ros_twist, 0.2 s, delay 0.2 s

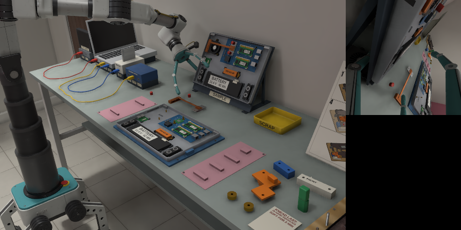R 641 -478 66, -9 -85 -52, -82 -24 53, 175, tips 0 -98 199, 83 48 199, -84 48 199. Base. Camera -231 -1670 680, 46 76 -46, 83 -56 -8

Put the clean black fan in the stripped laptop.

twist: {linear: {x: -0.003, y: 0.014, z: -0.004}, angular: {x: 0.20, y: -0.01, z: 0.02}}
gripper: {position: 0.175}
thumb: {thumb_x: 0.000, thumb_y: 0.006, thumb_z: 0.001}
index: {index_x: 0.000, index_y: 0.000, index_z: 0.000}
middle: {middle_x: 0.000, middle_y: 0.000, middle_z: 0.000}
cmd_vel: {linear: {x: 0.000, y: 0.000}, angular: {z: 0.00}}
